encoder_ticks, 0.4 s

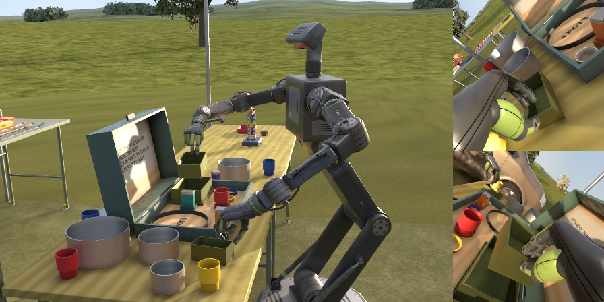R joints 65 52 -75 99 114 -36 -47, 501 -97 186, 14 38 -92, 31 86 40, 0, tips 15 40 125, 24 54 126, 5 55 126, -10 43 56, -22 42 51. L joints 24 82 -49 70 149 -37 -81, 450 546 79, 20 -10 -97, -87 43 -23, 23, tips 15 -28 124, 24 -66 125, 6 -66 126, -10 -40 66, -22 -39 59. Torso joints 444. Base. Camera 626 1812 668, -13 -96 -24, -99 14 -2
2793,2644,1195,3171,3350,1638,1513,0,15,40,125,24,54,126,5,55,126,-10,43,56,-22,42,51,2318,2980,1493,2840,3743,1621,1124,23,15,-28,124,24,-66,125,6,-66,126,-10,-40,66,-22,-39,59,444,0,0,2048

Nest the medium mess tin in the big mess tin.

2733,2627,1196,3137,3367,1666,1437,0,18,55,119,22,44,123,5,45,120,-11,43,56,-22,42,51,2318,2981,1493,2841,3743,1622,1124,23,15,-28,124,24,-65,125,6,-65,126,-10,-40,66,-22,-40,59,444,0,0,2048
